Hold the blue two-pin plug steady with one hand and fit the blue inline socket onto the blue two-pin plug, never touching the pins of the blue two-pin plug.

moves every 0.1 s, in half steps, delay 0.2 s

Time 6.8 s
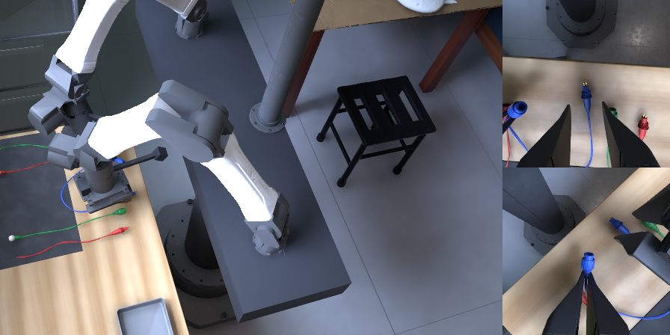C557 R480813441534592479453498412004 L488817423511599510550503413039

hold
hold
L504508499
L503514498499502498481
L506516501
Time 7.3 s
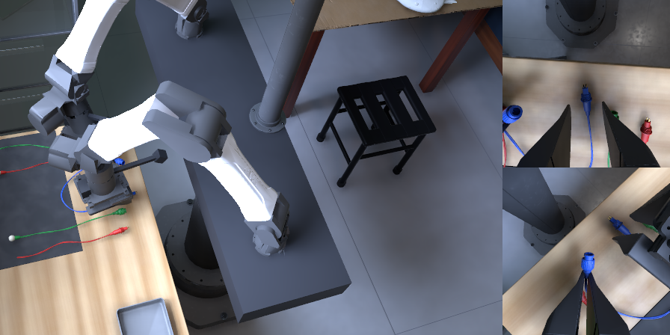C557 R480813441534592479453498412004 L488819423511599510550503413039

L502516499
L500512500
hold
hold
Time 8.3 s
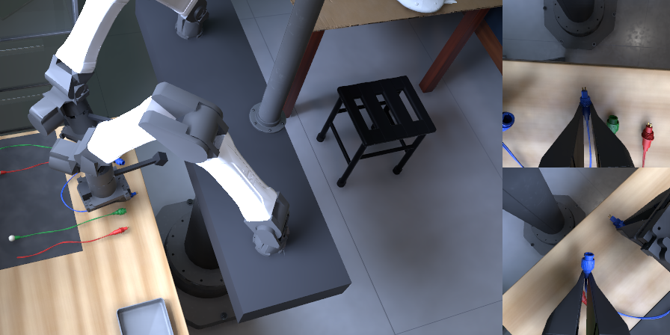C557 R480813441534592479453498412004 L489821423512599509549502413009

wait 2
R500494507501506494500 L500490500
R503494518506512488500 L498476501498498501500
R506494530512518482500 L494464509496492501500
R511494536514520478500 L489462515491486501500
R512494543516522474500 L485466520488482504500
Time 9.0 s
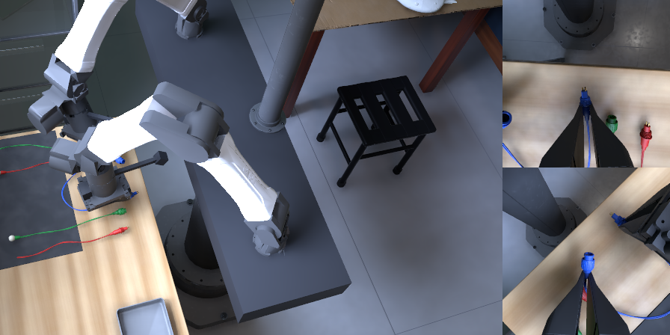C557 R481813443537591480450502414004 L489820423512599509549502413009

R514494544517524471500 L486470522487480502500
R514496544517524471500 L486472522487478502500
R515498543518524470500 L486474519487478502500
R517496539519524472500 L489476520486478500500
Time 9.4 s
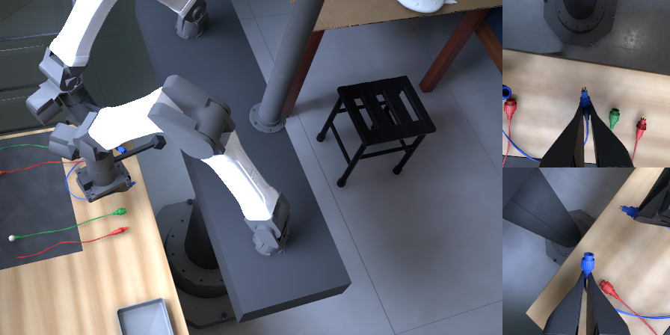C557 R482812451549586483439519423004 L488814426512599503559495419009

R519494538519524472500 L489474520486478500500
R518492536518524470500 L488476521485480503500
R515490536518526470500 L491478518485480503500
R516490533517526471500 L493480517485478503500
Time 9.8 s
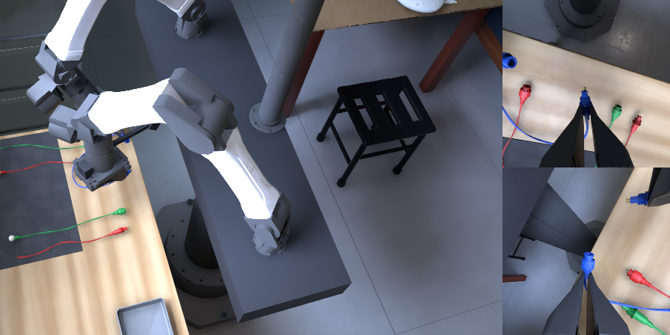C557 R485811458561578484433539436004 L485809430511599495571489430009

R517488532517524471500 L494482516485478503500
R515488529517524471500 L494480516485480503500
R514486527518524470500 L494478516486480505500
R513484525518524470500 L494478516485478506500
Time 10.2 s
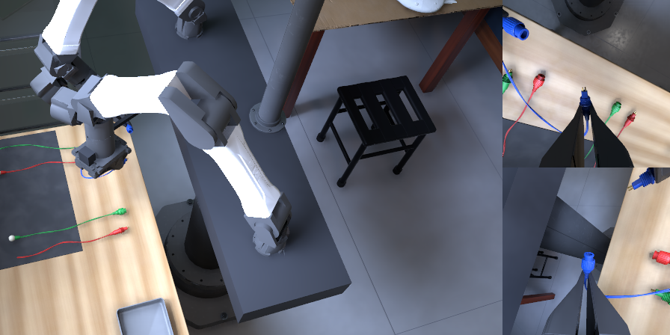C557 R488809465571567481433557453004 L483805434510599488580485443009

R513482523518524470500 L496480515485478506500
R513482523517524471500 L494478516486480507500
R511480516517524471500 L493476515487480509500
R501476487515520475500 L495476513487480509500
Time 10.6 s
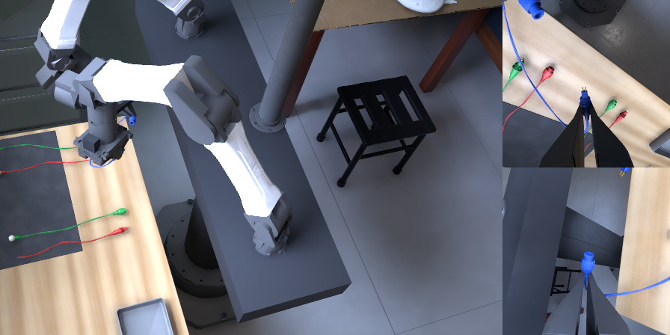C557 R490806469579556476439574471004 L482800437508597479588483456009

R491470455511516480500 L496478512486480507500
R484474445 L497482509487484506500
R489480452 L497488507492490506500
R495490472 L499494503
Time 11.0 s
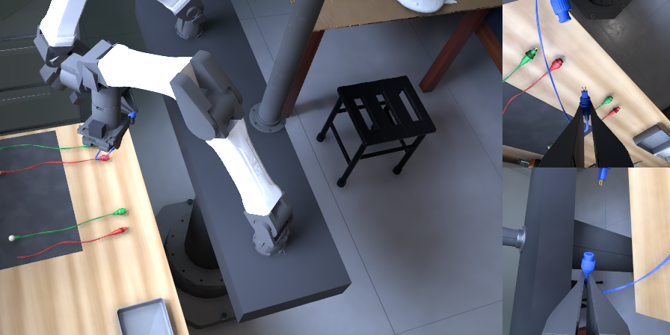C557 R490801467584545469449585486004 L481795440506596472595486471009

R499496488 L501500502497498499500
L500500500
hold
R502500499502500496500 L501502502500498500500
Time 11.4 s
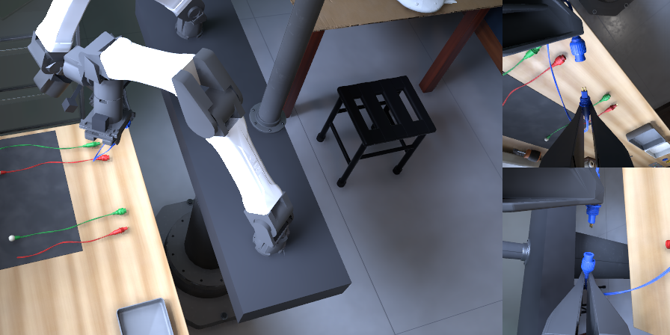C557 R488799461584545469450585487004 L481793441505595469596487475009

R503504501505498497500 L503508505504494495500
R505506504509496499500 L510514510506490488500
R506508505513494498500 L516520516511486480500
R506508508516492499500 L517524517514482478500
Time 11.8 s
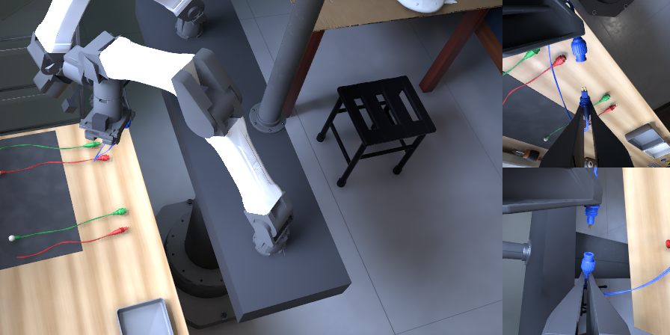C557 R488799461584544469450586488004 L481793441506595470596486477009

R505508507516492499500 L518524519516478477500
R507508507516492499500 L516524520516478477500
R506508505513494498500 L513520515511484480500
R505506504510496498500 L510514510507488485500
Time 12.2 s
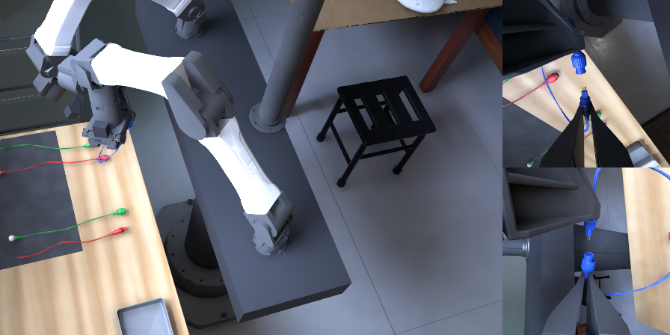C557 R489800462586547477451587493004 L484798445523595480596474486009

L506508505504494492500
R502502503504498499500 L502504503
hold
hold
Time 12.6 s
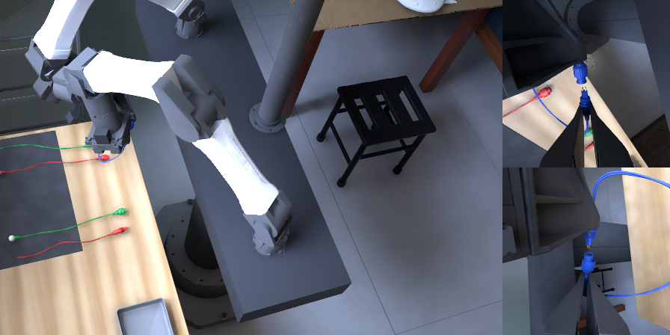C557 R490801463586547482452587497004 L486800447533594488594466492009

R502496496502500499500
R503492493499502498500
R503494493
R501496494502500499500
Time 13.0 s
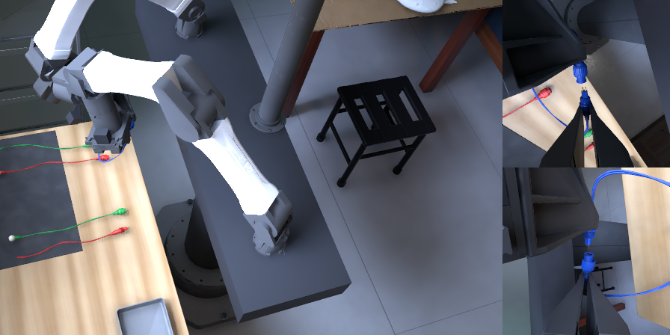C557 R490801463586548483451587498004 L486800447533594489594466492009

hold
R501498497500500500500
hold
hold
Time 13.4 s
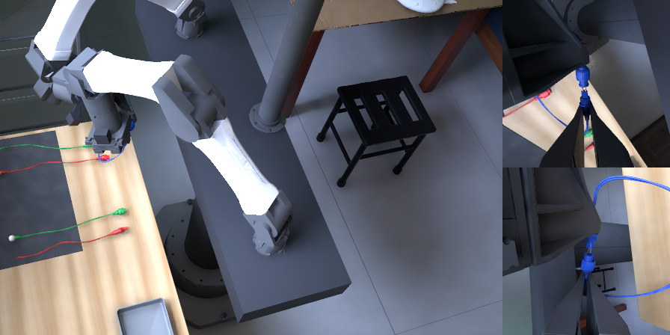C557 R490801462587547483452588498004 L486800447533594489594466492009

R499498496
R500498493
R499498491
R498498490
R499498488
R500498490
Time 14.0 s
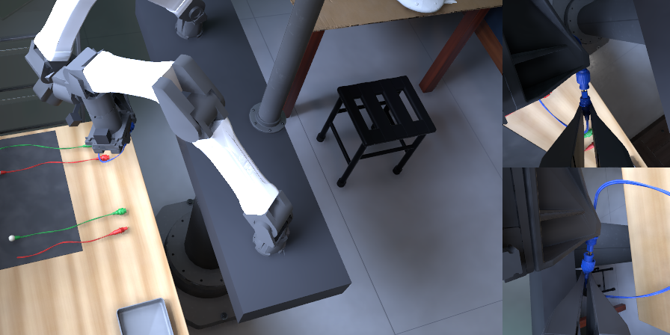C557 R490801461586547483452588498004 L486800447533594489594466492009

hold
hold
R488490469487508499500 L500500532513498501500
R477482445478516500500 L499494562526496502500
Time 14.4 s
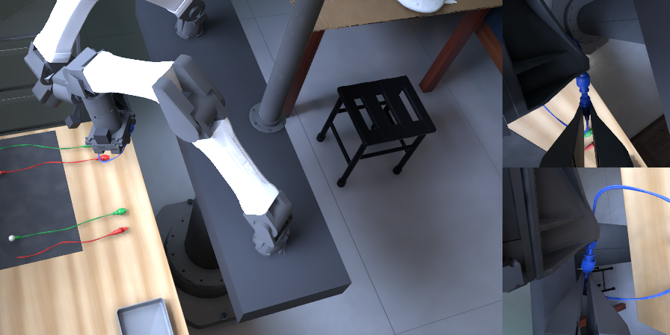C557 R490801460586547483452588498004 L486800447533594488594466492009

R467474428470522502500 L502488581534496501500
R457466413461528503500 L510480602545498498500
R446458397452532504500 L515474623554500497500
R434448380443538505500 L521464646563500496500
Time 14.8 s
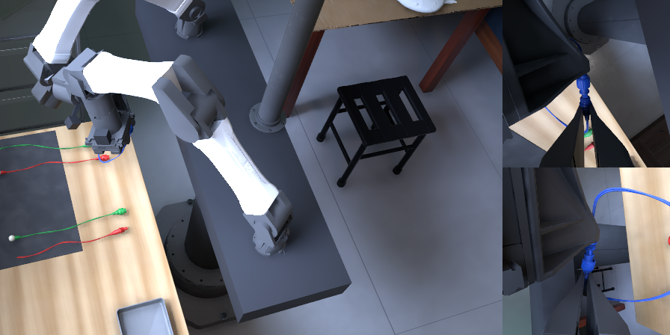C557 R490801459586548483451587497004 L486800448533594489594466492009

R424436365434544509500 L527454666571500494500
R419424354426548510500 L533448684579502491500
R415422352424548509500 L530446688580502493500
hold
